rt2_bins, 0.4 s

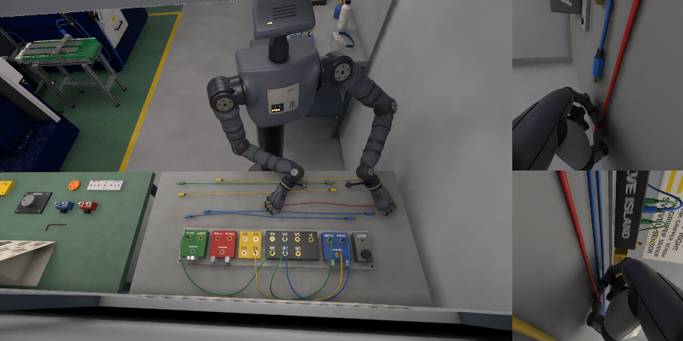R 370 -154 4, -21 -73 -65, 96 -28 1, 1, tips 18 35 106, 19 58 108, 6 44 71, -10 40 63, -21 39 56. L 528 392 4, 21 70 -68, -96 28 0, 1, tips 18 -34 106, 21 -57 107, 7 -44 71, -10 -41 63, -21 -39 56. Base. Camera 760 -217 1053, -49 5 -87, 24 97 -8

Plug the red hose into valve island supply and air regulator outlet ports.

0 128 128 127 128 128 128 255 128 128 128 128 127 128 128 128 125 128 128 126 128 128 126 128 128 127 128 128 128 254 128 129 128 128 128 128 128 128 125 128 128 126 128 128 126 128 128 128
